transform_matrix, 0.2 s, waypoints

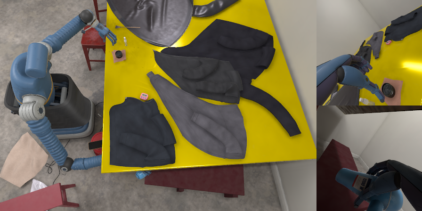R 840 -614 411, 45 -19 -87, 61 -64 46, 72, tips 14 -4 143, 23 81 143, 6 84 143, -11 87 138. L 612 272 933, 21 -13 -97, -84 49 -24, 78, tips 15 5 142, 23 -87 142, 6 -88 142, -11 -88 138. Camera 923 -855 2292, 2 39 -92, 100 -7 0
right matrix: 0.648 0.613 0.452 0.840 0.742 -0.642 -0.192 -0.614 0.173 0.460 -0.871 0.411; gripper: 0.072; thumb: 0.014 -0.004 0.143; index: 0.023 0.081 0.143; middle: 0.006 0.084 0.143; ring: -0.011 0.087 0.138
left matrix: -0.506 -0.838 0.205 0.612 -0.863 0.489 -0.129 0.272 0.008 -0.242 -0.970 0.933; gripper: 0.078; thumb: 0.015 0.005 0.142; index: 0.023 -0.087 0.142; middle: 0.006 -0.088 0.142; ring: -0.011 -0.088 0.138

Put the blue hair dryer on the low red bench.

right matrix: 0.711 0.557 0.428 0.889 0.659 -0.741 -0.129 -0.634 0.246 0.374 -0.894 0.416; gripper: 0.058; thumb: 0.016 0.018 0.146; index: 0.021 0.066 0.140; middle: 0.006 0.076 0.142; ring: -0.011 0.080 0.138
left matrix: -0.506 -0.838 0.205 0.612 -0.862 0.489 -0.129 0.272 0.008 -0.242 -0.970 0.933; thumb: 0.015 0.006 0.141
